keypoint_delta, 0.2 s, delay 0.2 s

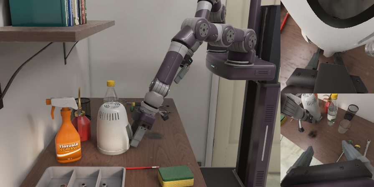R 131 273 1216, -58 75 -34, -63 -15 76, 94. L -27 464 956, -45 88 -13, -28 0 96, 47. Camera 1246, 0 28 96, 100 -1 0

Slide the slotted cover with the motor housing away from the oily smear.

R500500500500500500500500500 L502498501498499500498499499
